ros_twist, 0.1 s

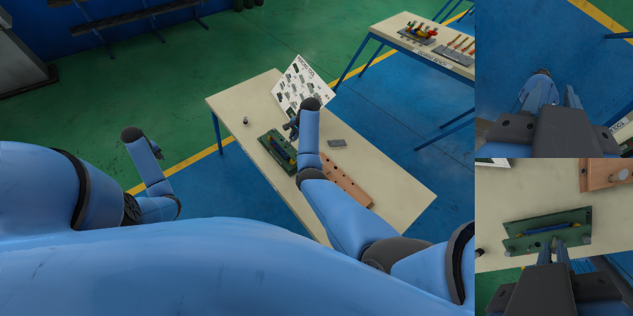R 635 -206 173, 1 0 -100, -74 -68 0, 14. L 394 478 144, 0 0 -100, 85 -52 0, 44. Base. Camera 94 11 875, 46 8 -88, 16 -99 0

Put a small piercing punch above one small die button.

right_twist: {linear: {x: 0.008, y: 0.005, z: -0.012}, angular: {x: 0.00, y: 0.00, z: 0.00}}
right_gripper: {position: 0.010}
left_twist: {linear: {x: 0.000, y: 0.000, z: 0.000}, angular: {x: 0.00, y: 0.00, z: 0.00}}
left_gripper: {position: 0.044}
cmd_vel: {linear: {x: 0.000, y: 0.000}, angular: {z: 0.00}}
